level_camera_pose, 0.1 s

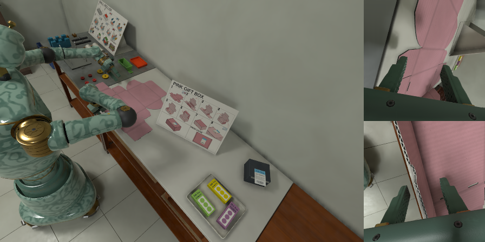R -302 923 767, 22 95 21, 67 -31 67, 50. L -307 917 1094, 72 52 -46, 44 -85 -28, 55. Base. Camera 981, 13 76 63, 99 -17 0
R425731442522595521567469567050 L423729524572552454544415472055 B500500500

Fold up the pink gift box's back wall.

R426732442527592527564462567018 L424729524571552453544415471055
